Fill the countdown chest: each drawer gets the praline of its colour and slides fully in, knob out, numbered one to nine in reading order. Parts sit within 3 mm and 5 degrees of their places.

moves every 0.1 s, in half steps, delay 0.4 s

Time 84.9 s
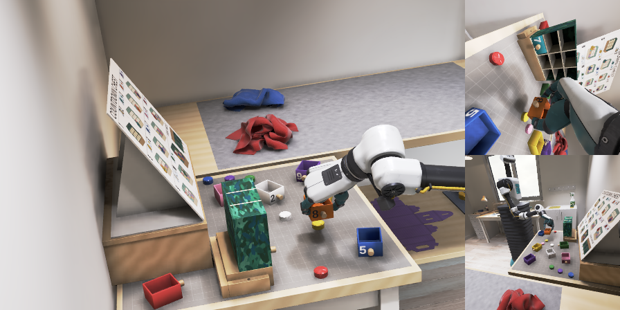C523 R527671565488580558402500480029t515516624i515575625m506545563r490543556l478541551e632649541

R510494476500460500500
R510496476500460500500
R510496476502460500500
R510494476501460502500
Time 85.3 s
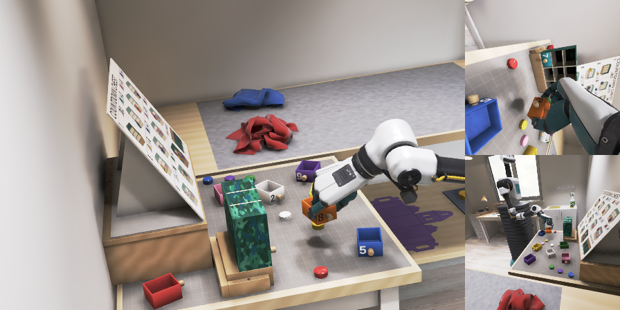C523 R528670559472579554411500454029t515516624i515575625m506545563r490543556l478541551e638650545

R508494475500460502500
R510494478500462500500
R507494481500468500500
R505496487500478500500
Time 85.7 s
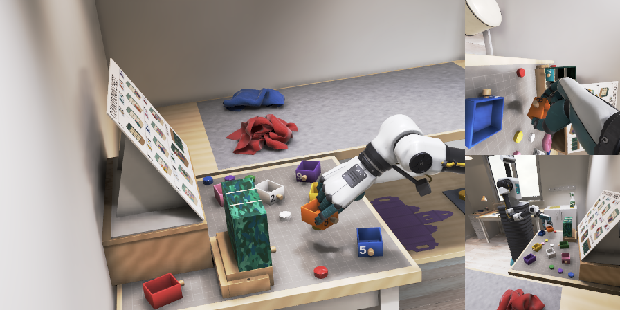C523 R529669554457579545428500431029t515516624i515575625m506545563r490543556l478541551e642650551

R504498491500486500500
hold
hold
R500496498498500500500
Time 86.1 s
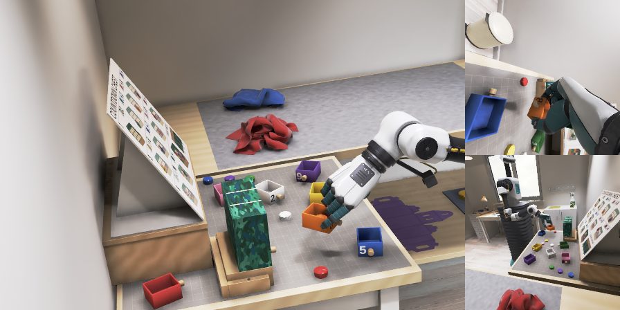C523 R530669550448578534445500416029t515516624i515575625m506545563r490543556l478541551e643649558

hold
hold
R500498498
hold
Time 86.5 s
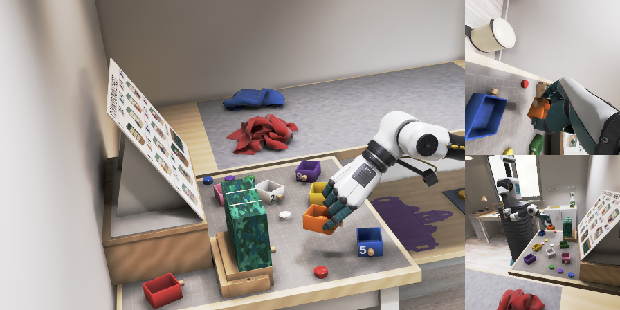C523 R531669550447578532448500415029t515516624i515575625m506545563r490543556l478541551e643648559

R498498500
R498500500
hold
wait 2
B500499501
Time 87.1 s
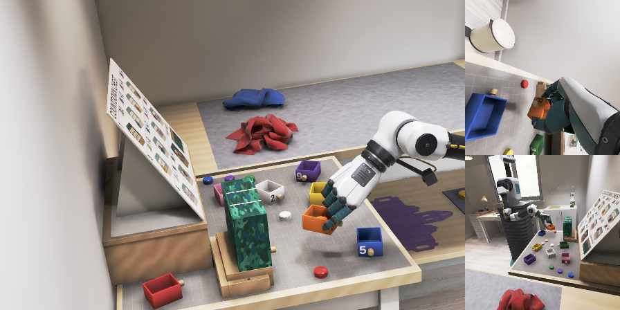C523 R530669550447579532448500415029t515516624i515575625m506545563r490543556l478541551e643648559

B498496504
B496491509
B494486514
B492481519
B489477524
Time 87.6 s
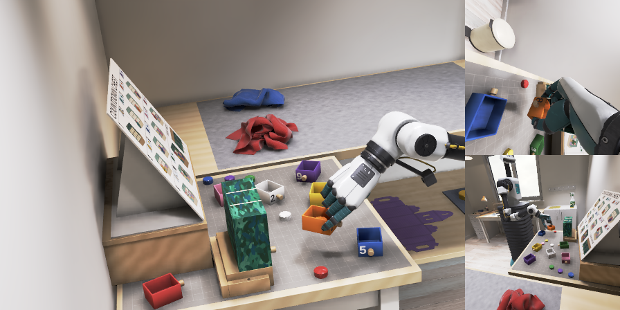C523 R530669550447579532448500415029t515516624i515575625m506545563r490543556l478541551e642648560

B488473529
B487469532
B485465535
B484463538
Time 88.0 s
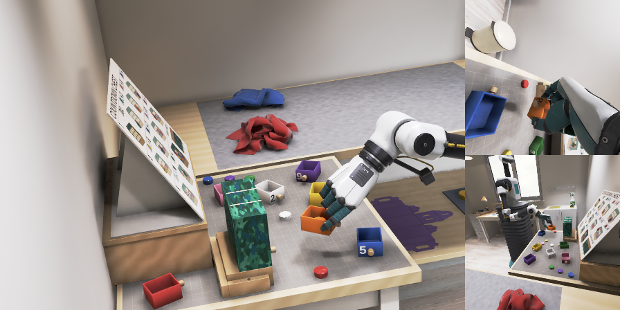C523 R529669551446579530452500412029t515516624i515575625m506545563r490543556l478541551e641648567

B483460541
B482458543
B482456545
B482456545
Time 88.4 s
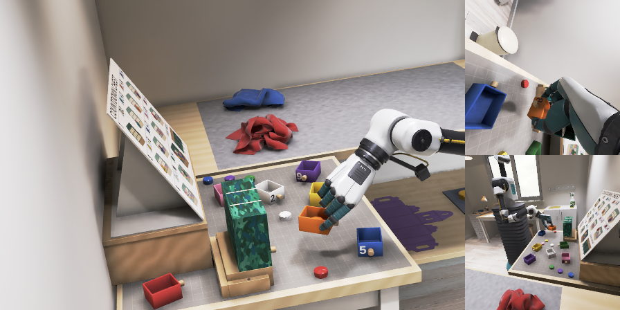C523 R528669551443579524460500408029t515516624i515575625m506545563r490543556l478541551e638648578

B482456545
B481456546
B481456545
B482458543
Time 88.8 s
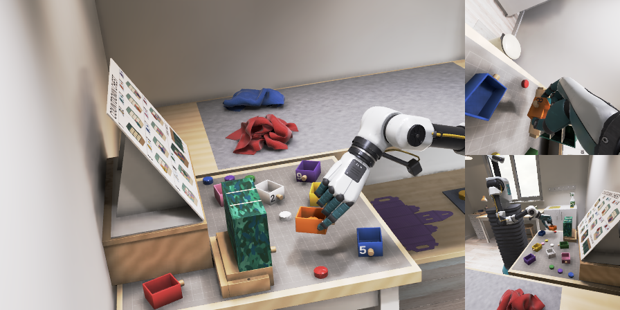C523 R526669553440579517472500404029t515516624i515575625m506545563r490543556l478541551e631648593

B483459542
B484462539
B485465536
B487469532
